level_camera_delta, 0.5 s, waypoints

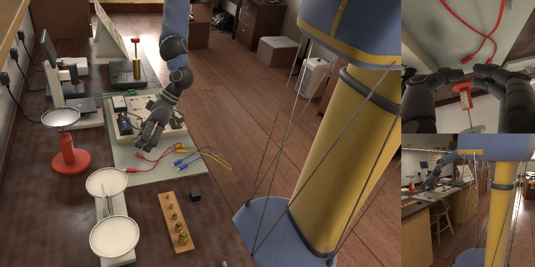R -149 614 749, -47 82 -32, 21 -25 -94, 15, tips 0 -20 158, 15 18 160, -15 18 160. Base. Camera 1431, 5 59 81, 100 -9 0

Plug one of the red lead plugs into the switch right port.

R503512498507567488499i500501500m500500500 B500500500
